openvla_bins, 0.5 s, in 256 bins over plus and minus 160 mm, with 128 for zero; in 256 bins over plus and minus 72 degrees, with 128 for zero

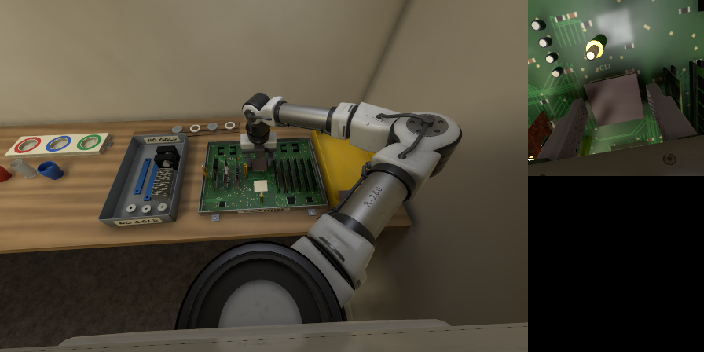R -16 -48 723, 0 58 81, 100 -5 3, 62. Base. Head -2 54. Camera 1410, 0 -58 -81

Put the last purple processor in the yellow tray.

128 128 128 128 128 128 90 128 128 128 128 128
